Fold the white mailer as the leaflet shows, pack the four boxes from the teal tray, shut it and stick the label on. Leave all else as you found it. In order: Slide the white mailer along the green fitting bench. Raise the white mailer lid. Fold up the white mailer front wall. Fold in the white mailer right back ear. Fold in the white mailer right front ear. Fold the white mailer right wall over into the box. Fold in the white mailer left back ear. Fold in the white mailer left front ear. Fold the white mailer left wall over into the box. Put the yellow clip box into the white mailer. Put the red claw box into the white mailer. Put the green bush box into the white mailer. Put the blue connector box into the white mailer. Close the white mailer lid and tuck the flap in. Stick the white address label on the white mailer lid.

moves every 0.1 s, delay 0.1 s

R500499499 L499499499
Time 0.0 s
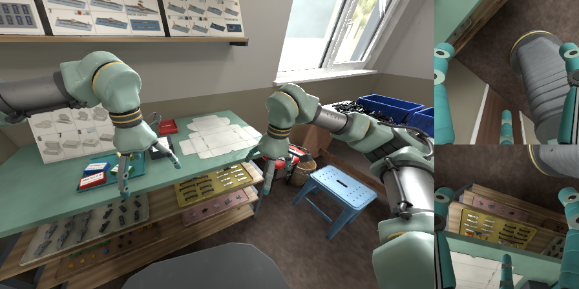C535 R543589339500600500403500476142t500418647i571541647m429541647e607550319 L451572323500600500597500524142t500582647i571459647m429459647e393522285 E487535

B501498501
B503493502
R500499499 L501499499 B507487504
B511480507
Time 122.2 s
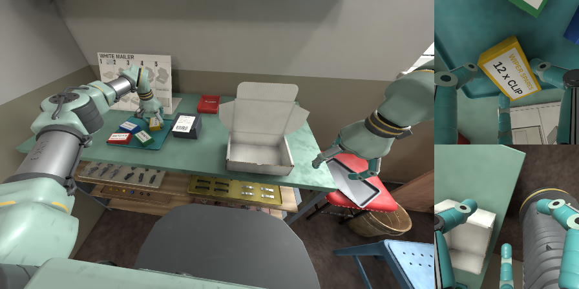C546 R586583316501599514464513408089t500448647i545526646m455526647e639534263 L422614402498599512403501475054t500542646i525481645m474480645e412550325 E507546

Lm503513498
Li499511499m502514498
hold
L500495498
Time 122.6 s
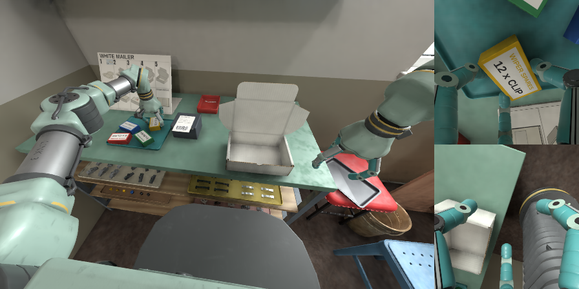C546 R586583316501599514464513408089t500448647i545526646m455526647e639534263 L422614402498599512403501475055t500543646i525481645m473481645e412550325 E507546

L500488498i500512498m502514497
L500472498
L500453498i502512498m501514497
L507441493499501500500
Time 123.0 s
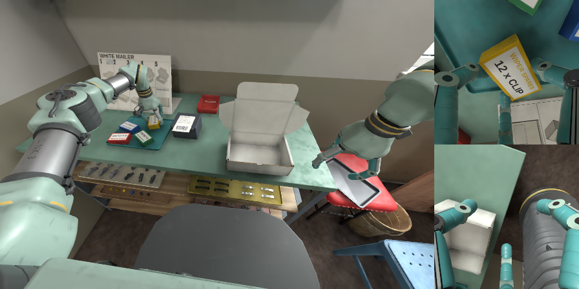C546 R586583316501599514464513408089t500448647i545526646m455526647e639534263 L422607402498599512403501475055t500544647i526482645m473482645e412546324 E507546

L519440485497503500500
L533452474495506500500i502512498m500513498
L546470465493508500500
L553486460492509501500
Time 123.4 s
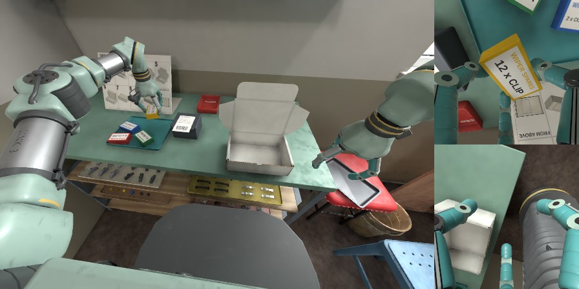C546 R585583316501599514464513408089t500448647i545526646m455526647e639534263 L430590396498600508402500480055t500544647i526483645m474482645e411536323 E507546

L558495457491510500500
L559497456490511500500
L560497455490511499500
L559497455491510499500
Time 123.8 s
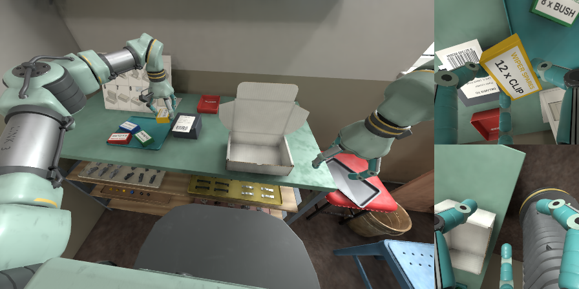C546 R586583316501599514464513408089t500448647i545526646m455526647e639534263 L450589382498600498400498492056t500544647i526483645m474482645e413533323 E507546

L559498455492510499500
L559499455494509499500
L558499455496508499500
L558500454499507499500
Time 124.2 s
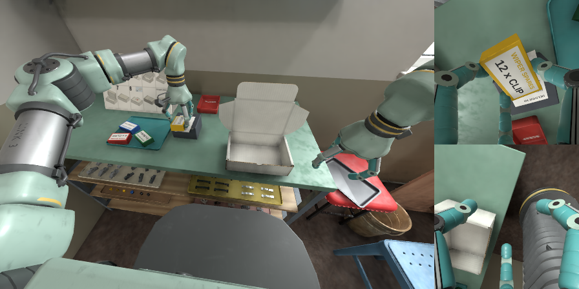C546 R585583316501599514464513408089t500448647i545526646m455526647e639534263 L469589368498600491400499503056t500544647i526483645m474482645e418532325 E507546

L558500454501506499500
L560500456503505498500
L562500460504504498500
L565500468505503498500
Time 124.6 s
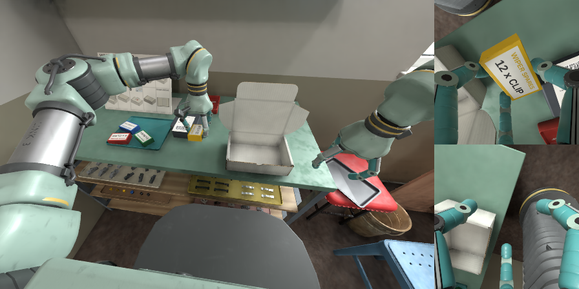C546 R585583316501599514464513408089t500448647i545526646m455526647e639534263 L489590354499600494400499509056t500544647i526483645m474482645e426533328 E507546

L568500477505502499500
L571499485506501499500
L572499490506501499500
L573499492506500498500
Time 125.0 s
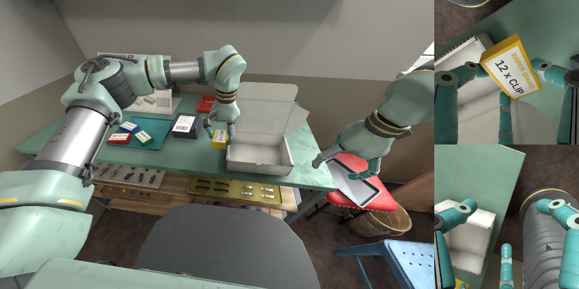C546 R585584316501599514464513408089t500448647i545526646m455526647e638534263 L512590349499600500401499511056t500544647i527483645m474482645e444534330 E507546

L572499493506500498500
L572499493506500498500
L572498493506500498500
L569503494506500498500
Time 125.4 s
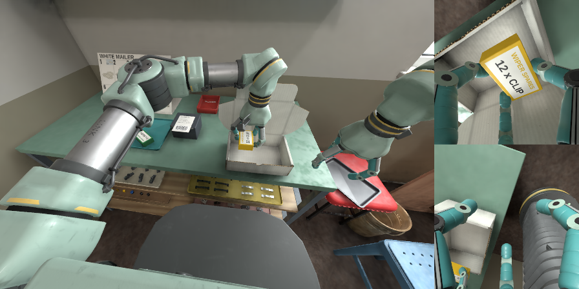C546 R585584316501599514464513408089t500448647i545526646m455526647e638534263 L536590347501600506401500511056t500544647i527483645m474482645e466533328 E507546

L564511494506500499500
L549515495505500499500
L529511497
hold
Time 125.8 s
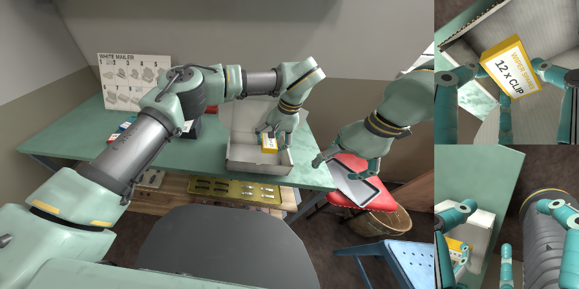C546 R585584316501599514464513408089t500448647i545526646m455526647e638534264 L553594347501599511401500511056t500544647i527483645m474482645e484536323 E507546

hold
L499499499
hold
L499501498
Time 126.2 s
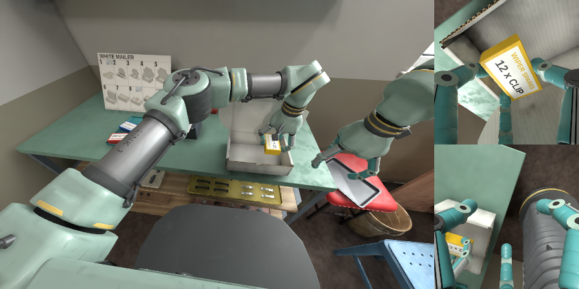C546 R585583316501599514464513408089t500448647i545526646m455526647e638534264 L555594347502599512401501511056t500544647i527483645m474482645e485537323 E507546

L498514499500499500500
L496530499500498500500
L495542500
L496545500
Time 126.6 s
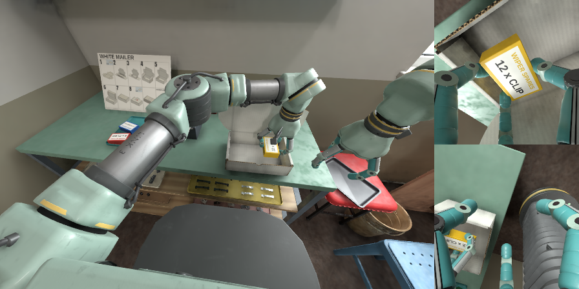C546 R585583316501599514464513408089t500448647i545526646m455526647e638534264 L554602347501599512400500509056t500544647i527483645m474482645e484542324 E507546

L498538499
L499528499t500485497i499504500m502506499
L499515498t500495499i500503500m500503500
Lt500501500i501500500m499500500
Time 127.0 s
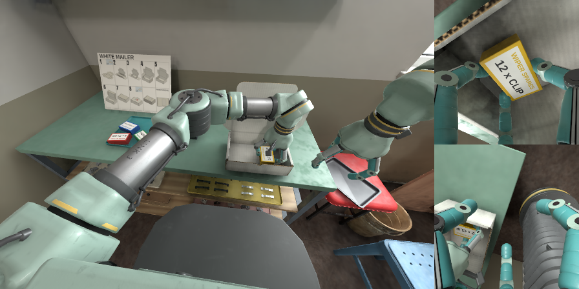C546 R585584316501599514464513408089t500448647i545526646m455526647e638534263 L554613347501599512400500509056t500544647i527482645m474481645e484549324 E507546

Lt500503500i502500500m498500500
Lt500503500i504499500m496499500
Lt500503500i505498500m495498500
L499499499t500510500i516492501m484493501
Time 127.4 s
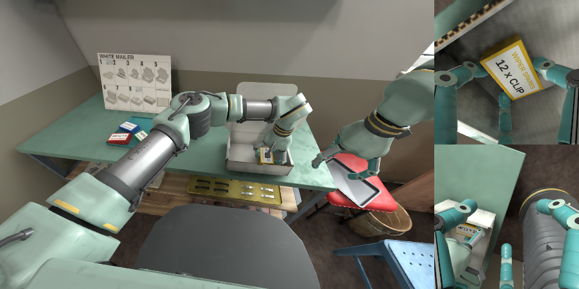C546 R585583316501599514464513408089t500448647i545526646m455526647e638534264 L554614347502599512400501509063t500548647i530481645m471480645e484549325 E507546

Lt500509500i515493501m485494501
Lt500504500
Lt500497500
Lm497499500
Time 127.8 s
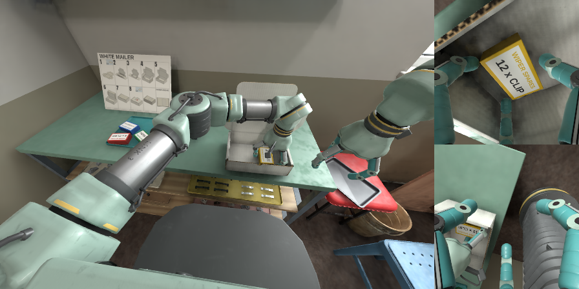C546 R585583316501599514464513408089t500448647i545526646m455526647e638534264 L554614347502599512400500509088t500555647i544474646m457474646e484549324 E507546

hold
hold
L498476499
L497454499
L491438500
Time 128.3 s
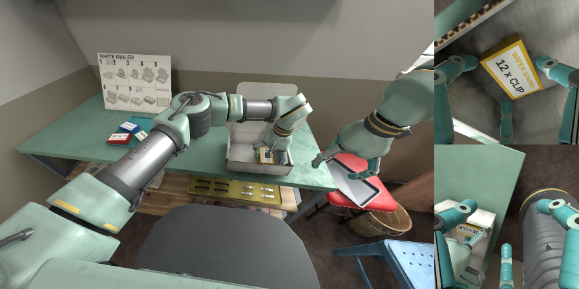C546 R585584316501599514464513408089t500448647i545526646m455526647e638534263 L554611347501599512400500509088t500552647i544474646m455474646e483546324 E507546

L481438499498500500500i501500501
L464453501497500500500
L448469502495500500500t500501500e452485514
L436485503495500501500i501500500
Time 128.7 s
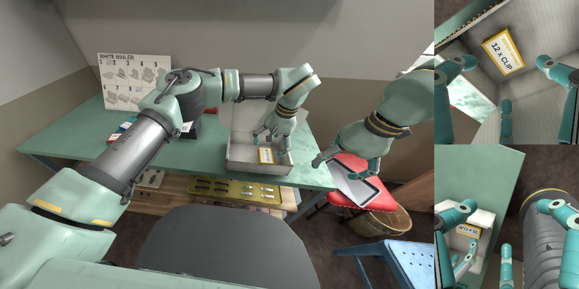C546 R585583316501599514464514408089t500448647i545526646m455526647e638534264 L547593347502599510400501509088t500552647i545474647m455474646e474535327 E507546

L430492504494500501500m499500501
L429496503494501501500
L429497503494501501500i501499500
L429498503494501501500m499500500
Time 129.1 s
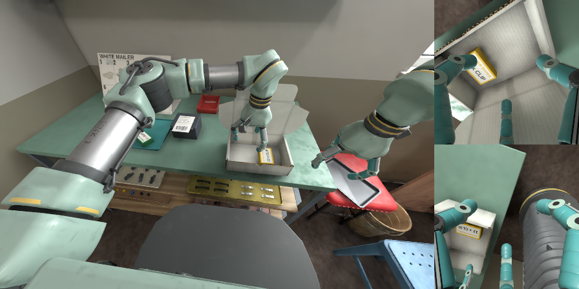C546 R585584316501599514464513408089t500448647i545526646m455526647e638534263 L525590348501600504400501509090t500553647i546474647m454474647e453535330 E507546

L429498503494500502500
L429498505494502502500
L429497507494504501500t500501500
L431497513494508500500
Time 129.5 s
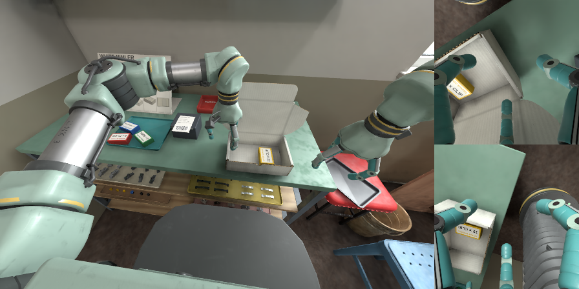C546 R585584316501599514464513408089t500448647i545526646m455526647e638534263 L502590349500600498401500511091t500553647i546473647m453473647e433534329 E507546

L432497518494512500500
L433498522495516500500
L434497524496519500500
L433497523497521499500
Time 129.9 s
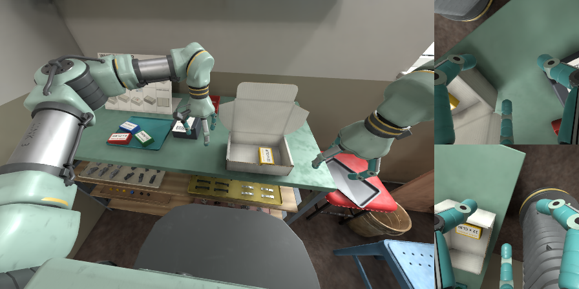C546 R585584316501599514464513408089t500448647i545526646m455526647e639534263 L481590355499600491403502524091t500554647i546473647m453473647e418532325 E507546

L432498519498523498500
L431498515500525498500
L430499510501527497500
L429499508502528497500
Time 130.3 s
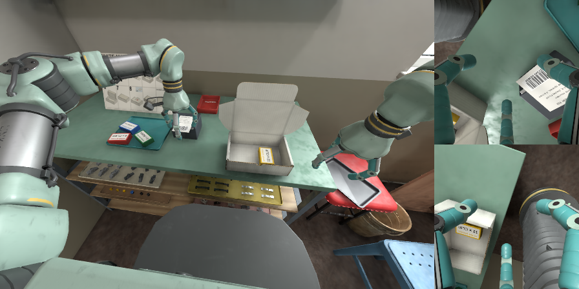C546 R585584316501599514464513408089t500448647i545526646m455526647e639534263 L459589361499599490412504548091t500554647i546473647m453473647e405531319 E507546

L429500506503529498500
L430500506503529498500
L430500506503529498500
L430500506503528498500
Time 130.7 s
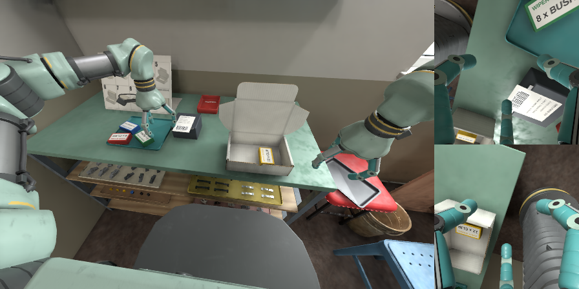C546 R586584316501599514464513408089t500448647i545526646m455526647e639534263 L436590364500600493432505573091t500554647i546473647m453473647e392530310 E507546

L430500506503528499500
L430500505503529499500
L430499506503529499500
L430500506503529499500
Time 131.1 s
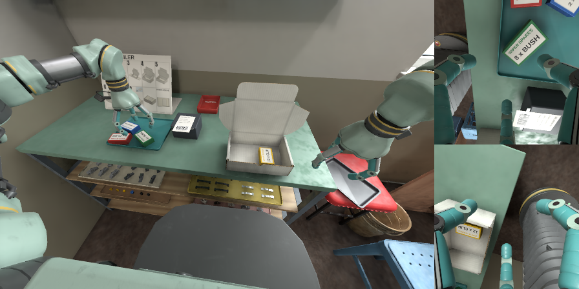C546 R586584316501599514464513408089t500448647i545526646m455526647e639534263 L413590366500600496459504591091t500554647i546473647m453473647e384531303 E507546

L432502506503528499500
L441514505503524500500
L453525503503520500500
L470524501
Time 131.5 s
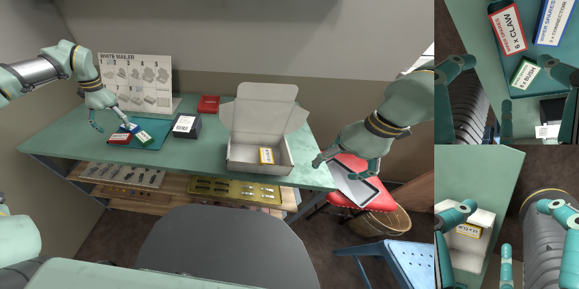C546 R586584316501599514464514408089t500448647i545526646m455526647e639534263 L392592368501600499487501599091t500554647i546473647m453473647e379534299 E507546

L484514500
hold
hold
hold
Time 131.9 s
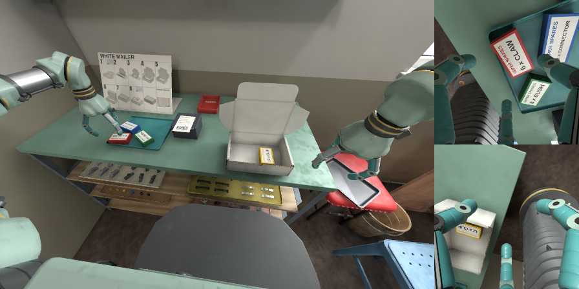C546 R586584316501599514464513408089t500448647i545526646m455526647e639534263 L387598369500600500495500600091t500554647i546473647m453473647e378536298 E507546

hold
hold
L501499499500501500500
hold
L502499499
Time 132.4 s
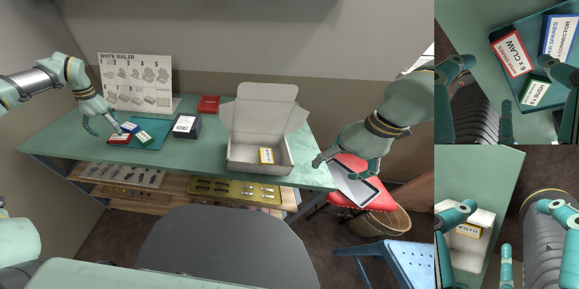C546 R586584316501599514464513408089t500448647i545526646m455526647e639534263 L387598369500600500496500600091t500554647i546473647m453473647e378536298 E507546

hold
hold
hold
L498509498
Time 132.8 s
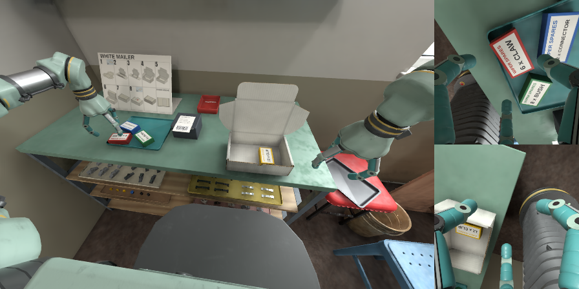C546 R586584316501599514464513408089t500448647i545526646m455526647e639534263 L387598369500600500496500600091t500554647i546473647m453473647e378536298 E507546

L497519497
L496529497
L498531498
L499531498
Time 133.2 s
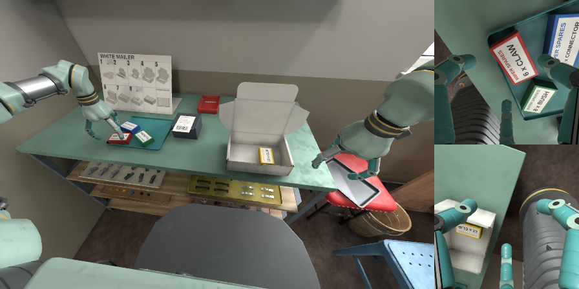C546 R586584316501599514464514408089t500448647i545526646m455526647e639534263 L386606368500600500496500600091t500554647i546473647m453473647e378540298 E507546

L500527499
L500518499
hold
hold
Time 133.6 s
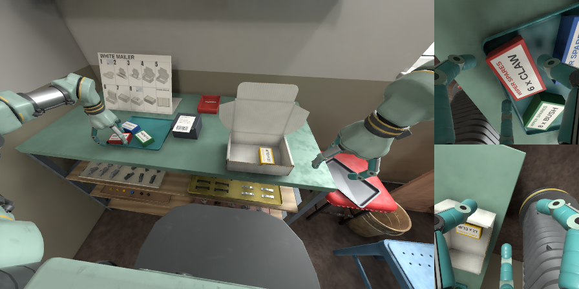C546 R586584316501599514464513408089t500448647i545526646m455526647e639534263 L386613368500600500496500600091t500554647i546473647m453473647e377543298 E507546

Lt500496500i497502500m503502500
Lt500488500i490506500m510505500
Lm510505500
Lt500493500i490506500m510506500
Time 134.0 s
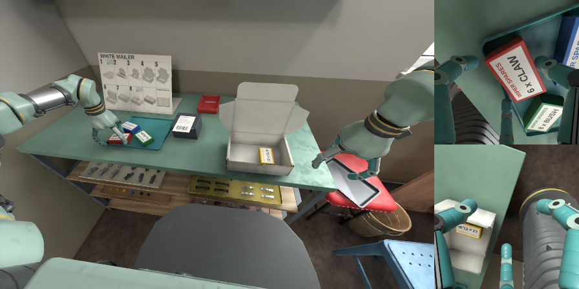C546 R586584316501599514464514408089t500448647i545526646m455526647e639534263 L386613368500600500496500600076t500546647i540477647m460477647e377543298 E507546

Lt500504500i489506500m510506500
Lt500499500i497502500m504503500
Lt500493498i495503498m505504498
Lt500485497i491505496m509506496
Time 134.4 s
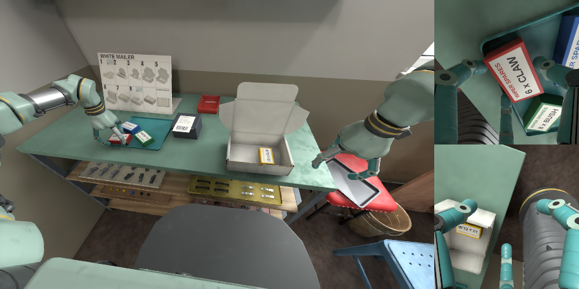C546 R586584316501599514464514408089t500448647i545526646m455526647e639534263 L386613368500600500496500600066t500547647i532481647m466480647e377543299 E507546

Lt500483497i487508495m514509495
hold
L501498498t500482497i489510496m511510497
Li491511496m506509498
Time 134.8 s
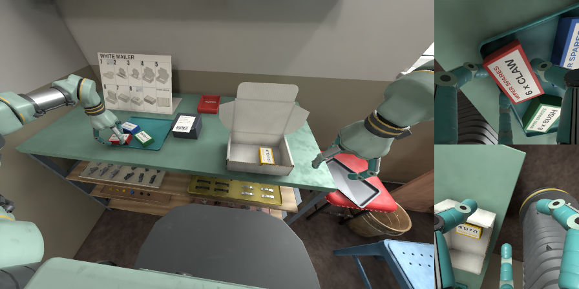C546 R586584316501599514464513408089t500448647i545526646m455526647e639534263 L386613368500600500496500600055t500543647i526481645m475481644e377543298 E507546

Li492512497m504509499
hold
Lt500483496i493513497
L500495499
L500488499
